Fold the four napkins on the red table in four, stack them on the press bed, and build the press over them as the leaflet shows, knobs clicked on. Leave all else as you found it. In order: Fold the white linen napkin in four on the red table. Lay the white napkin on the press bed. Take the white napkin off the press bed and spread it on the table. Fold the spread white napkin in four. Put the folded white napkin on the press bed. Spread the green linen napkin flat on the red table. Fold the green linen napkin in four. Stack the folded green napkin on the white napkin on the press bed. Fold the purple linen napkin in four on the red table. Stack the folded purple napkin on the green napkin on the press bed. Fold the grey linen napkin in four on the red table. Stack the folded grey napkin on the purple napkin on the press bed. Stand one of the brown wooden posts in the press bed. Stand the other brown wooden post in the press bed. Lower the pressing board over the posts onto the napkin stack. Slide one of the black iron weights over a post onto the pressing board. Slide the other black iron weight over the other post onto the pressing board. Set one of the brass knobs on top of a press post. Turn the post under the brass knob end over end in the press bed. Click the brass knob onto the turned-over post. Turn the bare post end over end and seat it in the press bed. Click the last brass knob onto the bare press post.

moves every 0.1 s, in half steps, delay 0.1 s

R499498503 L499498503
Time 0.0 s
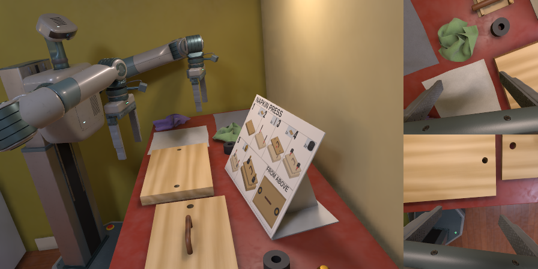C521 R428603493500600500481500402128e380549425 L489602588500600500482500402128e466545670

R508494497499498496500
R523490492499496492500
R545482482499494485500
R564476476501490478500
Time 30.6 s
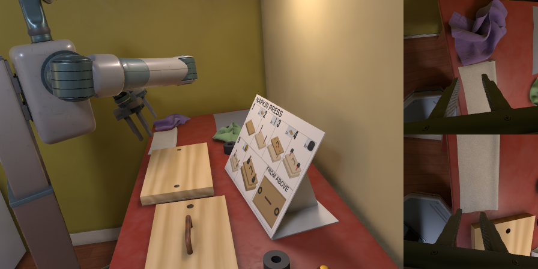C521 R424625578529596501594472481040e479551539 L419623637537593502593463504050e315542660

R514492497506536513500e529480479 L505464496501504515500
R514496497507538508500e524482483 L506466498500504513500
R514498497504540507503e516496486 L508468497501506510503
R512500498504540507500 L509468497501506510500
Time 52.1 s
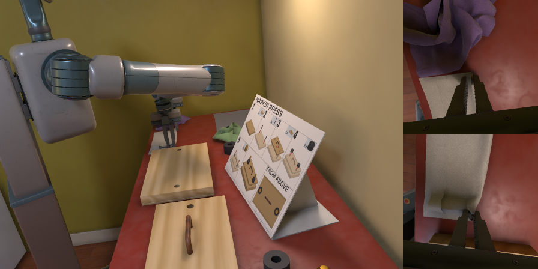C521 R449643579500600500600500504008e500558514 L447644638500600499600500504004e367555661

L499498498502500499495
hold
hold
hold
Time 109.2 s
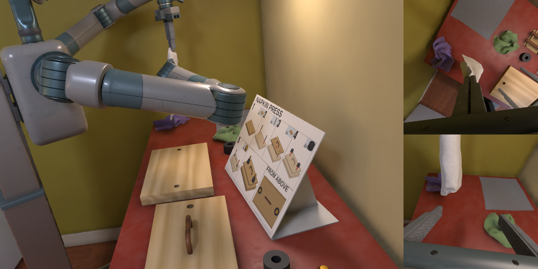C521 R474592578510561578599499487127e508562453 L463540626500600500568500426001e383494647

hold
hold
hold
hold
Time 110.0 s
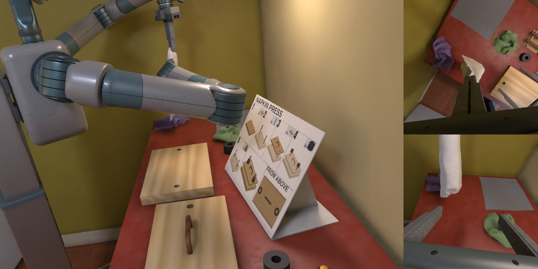C521 R474592578510561578599499487127e508562453 L463540626500600500568500426001e383494647

hold
hold
hold
hold
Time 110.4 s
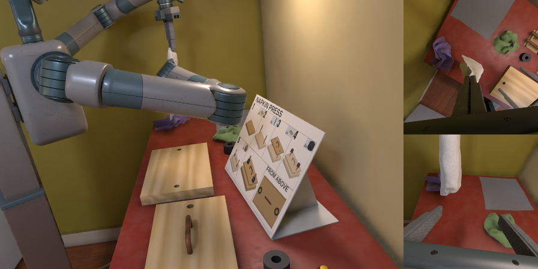C521 R474592578510561578599499487127e508562453 L463540626500600500568500426001e383494647

hold
hold
hold
hold
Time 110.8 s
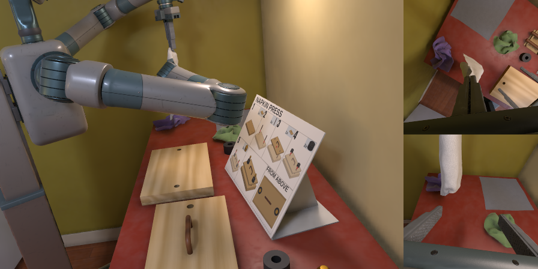C521 R474592578510561578599499487127e508562453 L463540626500600500568500426001e383494647

hold
hold
hold
hold
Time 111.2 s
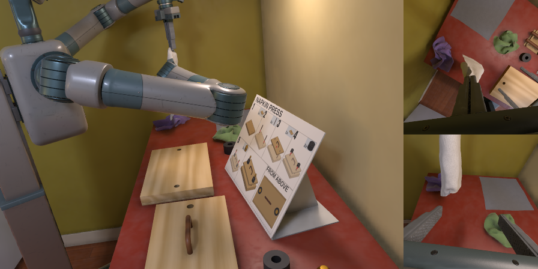C521 R474592578510561578599499487127e508562453 L463540626500600500568500426001e383494647

hold
hold
hold
hold
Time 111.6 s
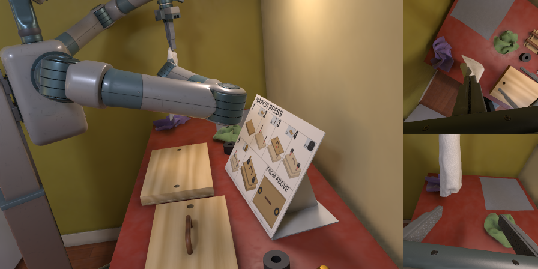C521 R474592578510561578599499487127e508562453 L463540626500600500568500426001e383494647

hold
hold
hold
hold
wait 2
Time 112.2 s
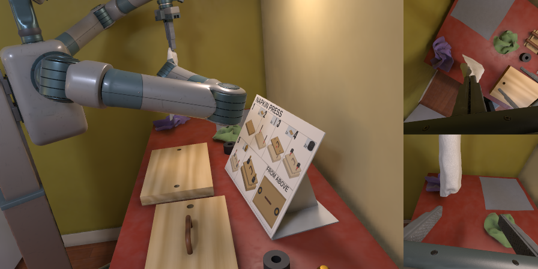C521 R474592578510561578599499487127e508562453 L463540626500600500568500426001e383494647

hold
hold
hold
hold
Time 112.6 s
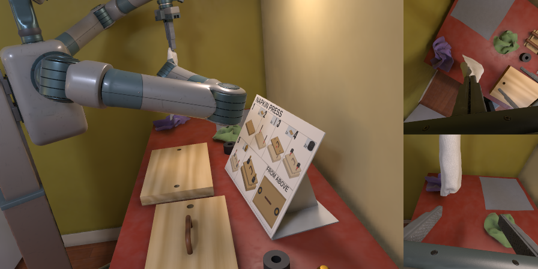C521 R474592578510561578599499487127e508562453 L463540626500600500568500426001e383494647

hold
L497498499500508500500
L497498499500518500500
L497498499500528500500
L497498499500538500500e503496497
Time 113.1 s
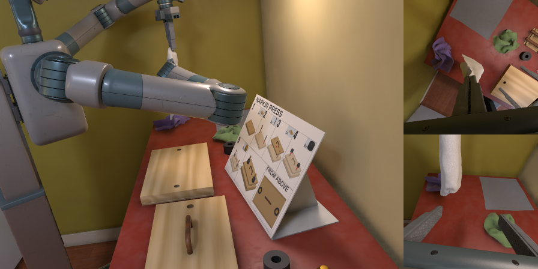C521 R474592578510561578599499487127e508562453 L463539626500600500563500423001e384494647

L498498501500542500500e500486494
L498498501500546500500
L497496499500546500500
L497498499500546500500
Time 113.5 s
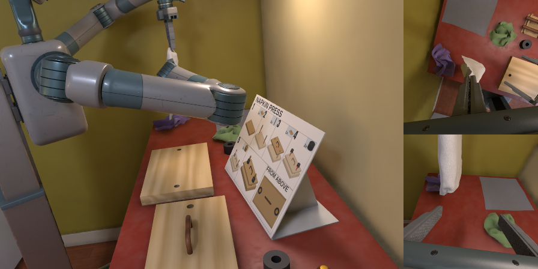C521 R474592578510561578599499487127e508562453 L463540626500600500543500410001e383493647

L498498501500546500500
L498498501500546500500
L498498501500546500500e504506501
L497498499500546500500
